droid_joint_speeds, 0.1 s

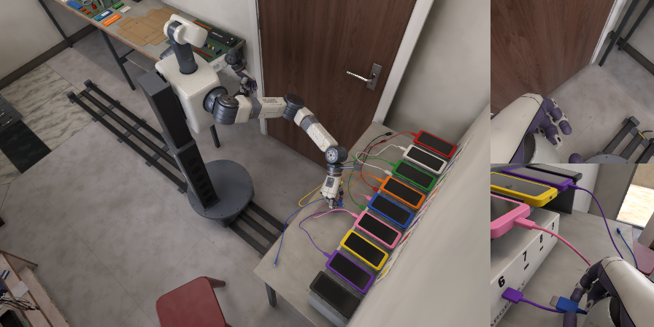R joints 64 8 94 91 -96 -55 86, 251 -737 846, 8 -45 -89, -97 -23 3, 4, tips 18 33 106, 18 59 108, 6 45 64, -10 42 57, -22 41 52. L joints 15 27 -27 126 52 -97 54, 365 63 841, -51 -44 -74, -86 21 46, 14, tips 17 -26 106, 17 -67 108, 7 -43 74, -10 -40 66, -21 -39 60. Torso joints 662. Base. Camera -317 -1032 2104, 26 48 -84, 79 -60 -10

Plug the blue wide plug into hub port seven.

[-0.19, 0.26, 0.12, -0.19, 0.07, 0.06, 0.03, 1.00, -0.001, 0.010, 0.000, 0.000, 0.000, 0.000, 0.000, 0.000, 0.000, 0.000, 0.000, 0.000, -0.009, 0.010, -0.010, 0.01, -0.01, -0.01, 0.00, -0.01, -0.01, 0.01, 0.85, 0.000, 0.000, 0.000, 0.000, 0.000, 0.000, 0.000, 0.000, 0.000, 0.000, 0.000, 0.000, 0.000, 0.000, 0.000, 0.000, 0.000, 0.000, 0.00]
